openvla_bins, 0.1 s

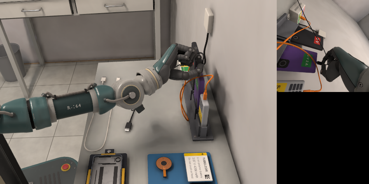R 171 -71 743, 100 3 -4, 5 -86 51, 0, tips 14 40 107, 19 52 109, 7 45 63, -11 43 55, -22 42 51. Base. Camera 597, -6 -78 -63

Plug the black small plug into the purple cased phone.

128 129 129 128 128 128 0 128 128 128 128 128 128 128 128 128 128 128 128 128 128 128 128 128 128
